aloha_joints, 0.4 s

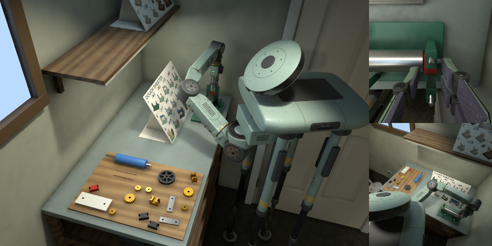R joints 44 116 80 81 65 103 -105, 234 -535 134, 0 0 -100, -43 -90 0, 31. Torso joints 585. Base. Camera 653 1026 1082, -13 -78 -61, -99 14 3
[0.768, 2.025, 1.403, 1.413, 1.138, 1.790, -1.825, 0.26, 0.585, 0.000, 0.000, 0.000]

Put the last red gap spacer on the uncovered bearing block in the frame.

[0.728, 2.090, 1.320, 1.358, 1.091, 1.892, -1.797, 0.26, 0.585, 0.000, 0.000, 0.000]
